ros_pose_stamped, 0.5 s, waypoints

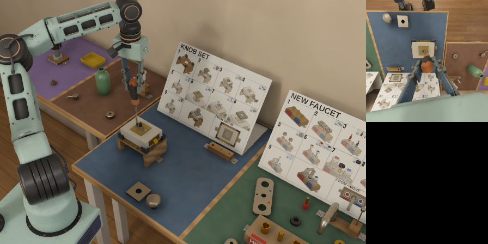R 511 19 1097, -1 1 -100, -4 100 1, 31. Base. Camera -475 -615 1963, 68 31 -66, 42 -91 1
pose: {position: {x: 0.5111, y: 0.0188, z: 1.0965}, orientation: {x: 0.019, y: -1.000, z: -0.004, w: 0.006}}
gripper: {position: 0.0307}
base: {forward: 0.0000, left: 0.0000, turn_left: 0.000}

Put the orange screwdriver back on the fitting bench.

pose: {position: {x: 0.5105, y: 0.0187, z: 1.0945}, orientation: {x: 0.058, y: -0.998, z: -0.008, w: 0.003}}
gripper: {position: 0.0000}
